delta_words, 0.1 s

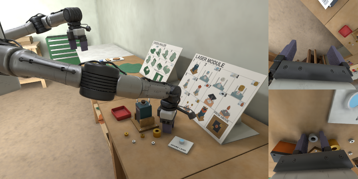R 126 481 649, 0 100 0, -41 0 -91, 37. L -324 165 999, 0 100 0, 77 0 -63, 94. Base. Camera 495, -2 40 91, 100 6 0

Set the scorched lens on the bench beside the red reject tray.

R up 13 tipaway 0 L right 0 B500500500
